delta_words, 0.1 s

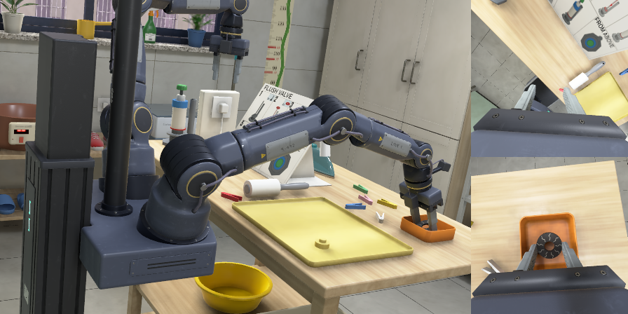R 584 533 1549, 37 91 20, 48 0 -87, 50. L 0 244 1848, 0 100 0, 95 0 -30, 56. Base. Camera 566, 3 26 97, 99 -12 0

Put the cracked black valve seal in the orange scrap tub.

R down 9 open 12 L right 0 tipaway 0 B500500500
